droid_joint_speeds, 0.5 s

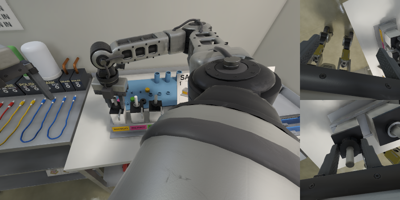R joints 76 72 -83 121 -97 87 115, 364 -297 164, 0 0 -100, -91 -40 0, 42. L joints 117 -1 -99 80 -62 87 -103, 396 -78 335, 0 0 -100, 0 -100 0, 110. Torso joints 463. Base. Head -61 46. Camera 80 -70 537, 34 -61 -72, -87 -49 0

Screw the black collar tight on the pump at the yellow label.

[0.03, 0.00, -0.03, 0.00, 0.00, -0.01, -1.83, 0.62, 0.00, 0.00, 0.00, 0.00, 0.00, 0.00, 0.00, 0.00, 0.000, 0.000, 0.000, 0.000, 0.00, 0.00]
